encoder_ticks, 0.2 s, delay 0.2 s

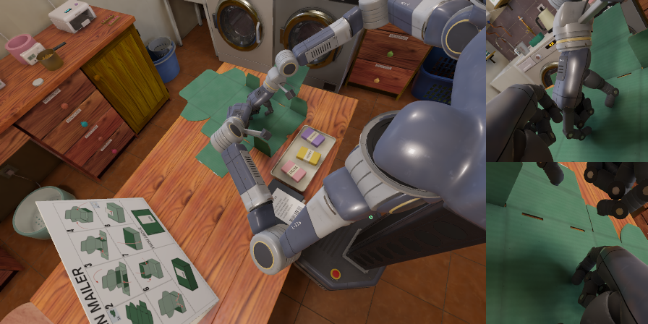R joints 25 72 -109 73 84 -31 -10, 530 -7 819, 0 0 -100, 51 86 0, 30, tips 16 16 107, 16 78 108, 6 44 74, -10 40 66, -22 39 60. L joints 57 39 -77 92 75 -53 -44, 508 81 896, 18 -31 -93, -48 80 -36, 31, tips 16 -15 107, 16 -79 108, 6 -43 74, -10 -40 66, -21 -39 60. Torso joints 601. Base. Camera 121 453 1550, 39 -31 -87, -75 -65 -10
2328,2872,813,2874,3006,1693,1932,30,16,16,107,16,78,108,6,44,74,-10,40,66,-22,39,60,2692,2488,1172,3091,2904,1445,1542,31,16,-15,107,16,-79,108,6,-43,74,-10,-40,66,-21,-39,60,601,0,0,2048

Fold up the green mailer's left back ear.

2324,2865,812,2862,3011,1693,1922,33,15,16,108,15,83,110,6,44,75,-10,40,67,-21,39,59,2570,2613,1267,2856,3015,1405,1435,30,16,-16,107,16,-78,107,6,-43,74,-10,-40,65,-21,-39,60,599,0,0,2048
